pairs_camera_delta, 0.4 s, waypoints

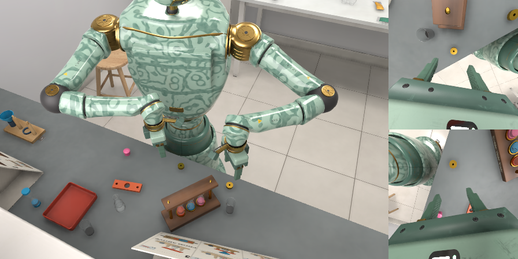R -120 64 1099, 8 65 75, 21 73 -66, 61. L 133 132 1040, 3 67 75, -33 -70 64, 70. Base. Camera 1002, -2 -66 -75

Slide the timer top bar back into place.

R: position x=-54 y=+50 z=-64 rotation rx=+1.1 ry=+23.0 rz=+9.1 grip=+18 | L: position x=-45 y=-5 z=-54 rotation rx=+0.4 ry=-2.6 rz=-3.3 | base forward=+0 left=+0 turn_left=+0.0
